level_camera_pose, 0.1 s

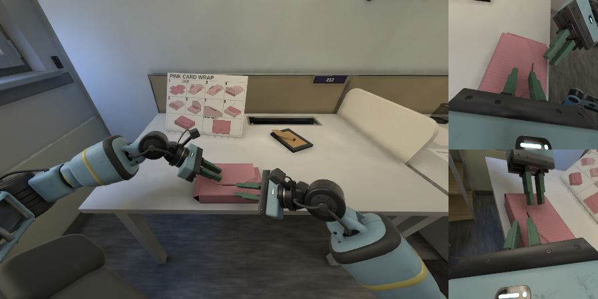R 46 366 275, -80 42 43, 22 -45 87, 16. L -22 364 336, 81 58 1, 3 -2 -100, 23. Base. Camera 1179, 0 61 79, 100 0 0
R512591319420542543522455587016 L495591334581558501503498400023 B500500500

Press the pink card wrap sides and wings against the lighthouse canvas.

R514590323422545544529464589010 L492590335581558505507499400015
